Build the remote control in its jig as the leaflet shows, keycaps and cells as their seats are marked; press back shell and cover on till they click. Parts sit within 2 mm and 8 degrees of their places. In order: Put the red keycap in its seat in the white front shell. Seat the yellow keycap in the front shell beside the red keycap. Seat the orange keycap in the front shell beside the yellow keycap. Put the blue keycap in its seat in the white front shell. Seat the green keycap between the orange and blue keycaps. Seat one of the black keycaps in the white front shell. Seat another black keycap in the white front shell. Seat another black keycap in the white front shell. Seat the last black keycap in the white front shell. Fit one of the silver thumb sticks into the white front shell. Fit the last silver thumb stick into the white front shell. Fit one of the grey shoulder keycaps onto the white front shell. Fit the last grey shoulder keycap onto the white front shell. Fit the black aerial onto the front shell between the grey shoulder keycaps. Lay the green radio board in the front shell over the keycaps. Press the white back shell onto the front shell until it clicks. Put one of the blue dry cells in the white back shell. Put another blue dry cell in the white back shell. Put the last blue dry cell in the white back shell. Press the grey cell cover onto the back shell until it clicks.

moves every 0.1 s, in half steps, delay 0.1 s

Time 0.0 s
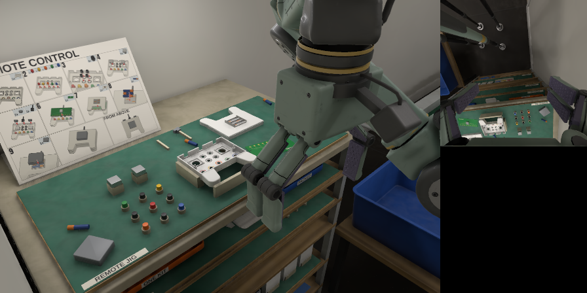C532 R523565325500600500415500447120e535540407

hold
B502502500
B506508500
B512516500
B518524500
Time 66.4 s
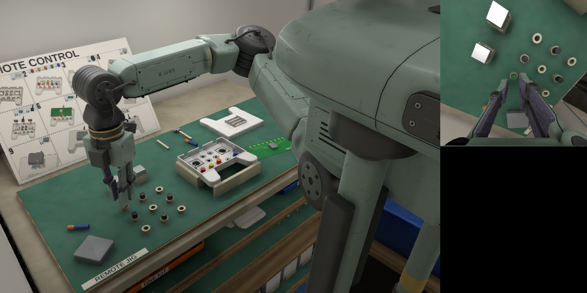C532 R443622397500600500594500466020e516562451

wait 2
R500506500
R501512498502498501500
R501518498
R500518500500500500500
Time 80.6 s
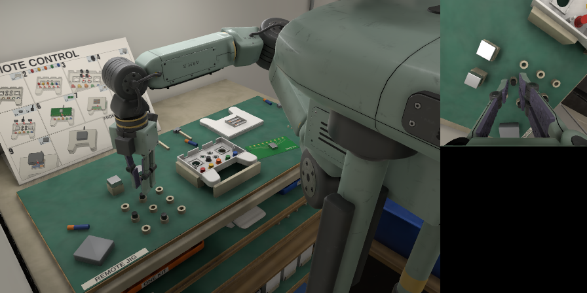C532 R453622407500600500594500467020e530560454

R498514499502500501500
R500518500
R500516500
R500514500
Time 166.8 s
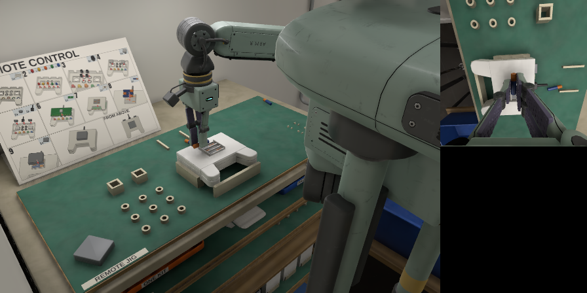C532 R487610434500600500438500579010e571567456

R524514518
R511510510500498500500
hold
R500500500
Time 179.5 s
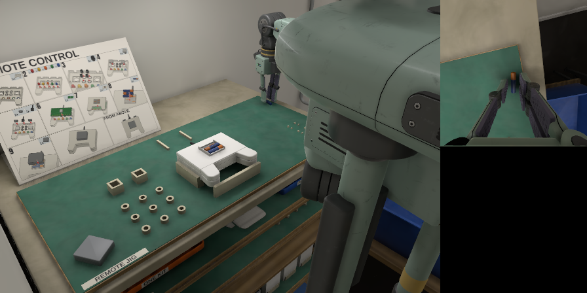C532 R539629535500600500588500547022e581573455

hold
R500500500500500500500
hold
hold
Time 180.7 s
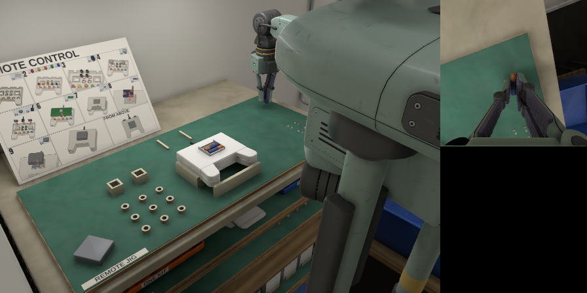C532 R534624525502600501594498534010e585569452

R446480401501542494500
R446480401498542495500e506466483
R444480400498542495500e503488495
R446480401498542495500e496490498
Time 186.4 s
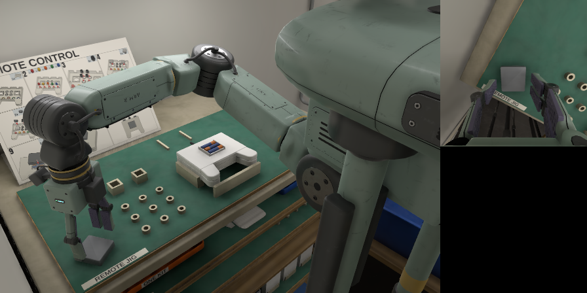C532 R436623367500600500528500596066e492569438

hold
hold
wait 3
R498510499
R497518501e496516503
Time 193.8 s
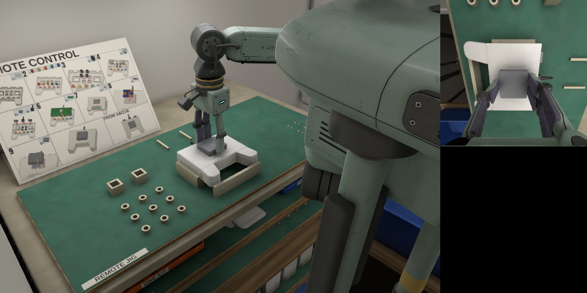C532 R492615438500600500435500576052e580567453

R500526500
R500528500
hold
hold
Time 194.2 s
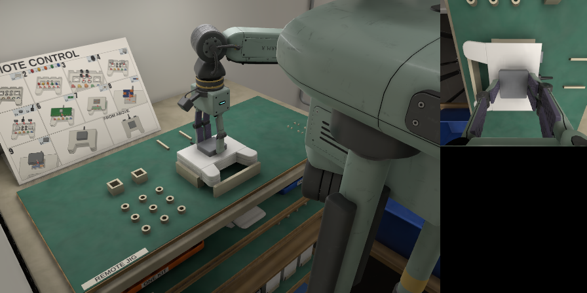C532 R492615438500600500435500576053e580568453

hold
R500516500
R500506500
R500502500
R500496500
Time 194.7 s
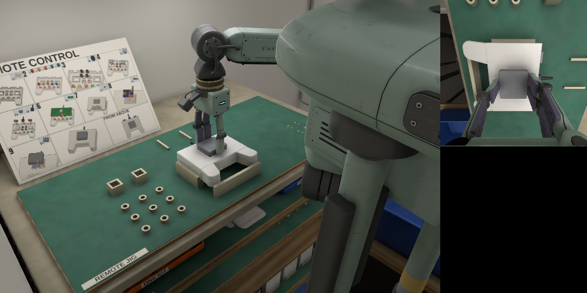C532 R492615438500600500435500576052e580568453

hold
R500496500
R500496500
hold
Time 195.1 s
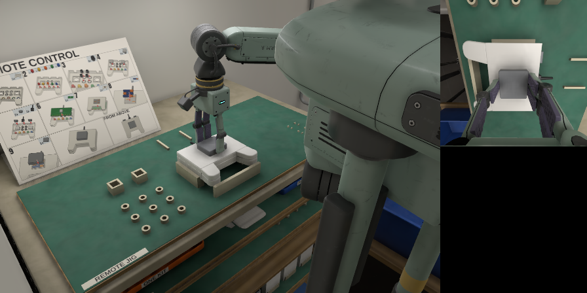C532 R492615438500600500435500576052e580567453

hold
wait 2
R500502500
R500504500
hold
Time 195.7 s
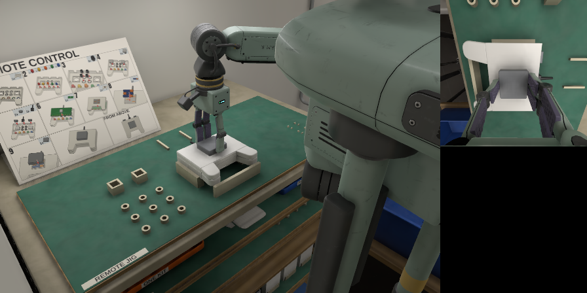C532 R492615438500600500435500576052e580567453

R500502500500500500512
hold
hold
hold
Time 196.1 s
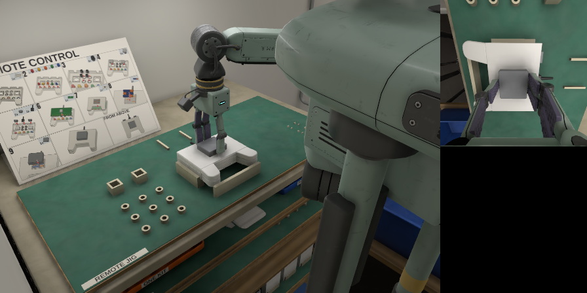C532 R492615438500600500435500576059e580568453

R500498500
R500484500
R500464500500500500516
R500432500
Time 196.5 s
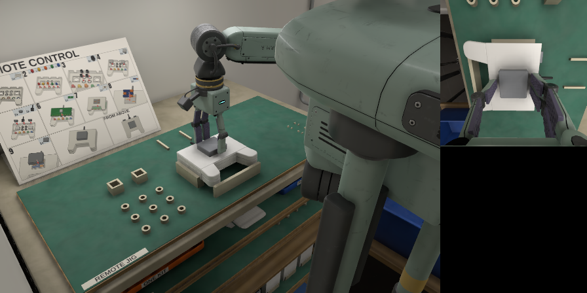C532 R492614438500600500435500576064e580567453

R501412498
R501406498
R500416500
R500440500
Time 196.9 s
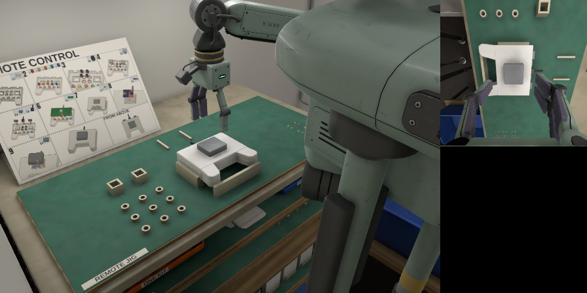C532 R492597438500600500435500576080e578559451

R498460499
R500480500
hold
hold
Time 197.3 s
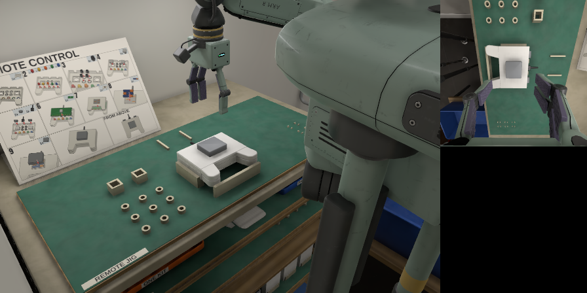C532 R492587438500600500435500576080e577555450

hold
hold
hold
hold
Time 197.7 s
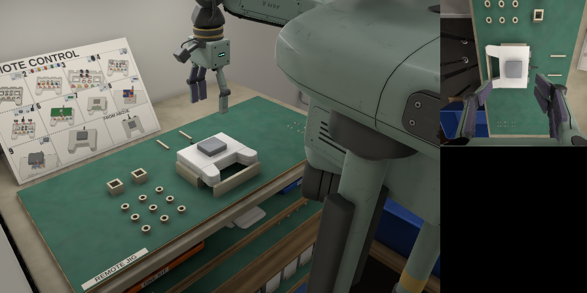C532 R492587438500600500435500576080e577555450

hold
hold
hold
hold
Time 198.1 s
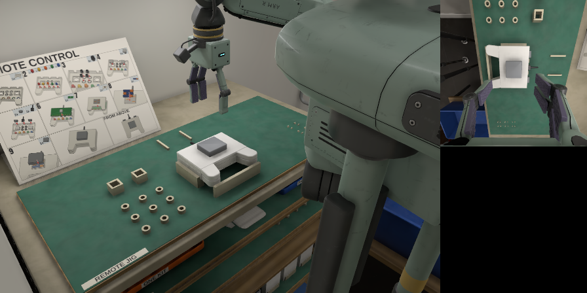C532 R492588438500600500435500576080e577555450

done
